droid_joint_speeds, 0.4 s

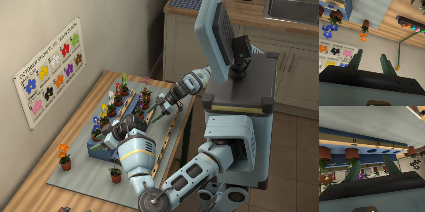R joints 36 52 -58 130 20 -52 37, 407 -131 931, 63 46 -63, -60 80 -2, 65. L joints 82 63 -65 129 44 -82 66, 496 287 1132, 75 5 -66, -6 100 0, 53. Torso joints 507. Base. Camera 23 1073 2124, 20 -72 -66, -96 -29 2

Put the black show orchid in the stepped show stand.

[0.38, -0.57, -0.30, -0.37, 0.31, 0.02, -0.47, 0.41, 0.00, 0.00, 0.00, 0.00, 0.00, 0.00, 0.00, 0.52, 0.000, 0.000, 0.000, 0.000]
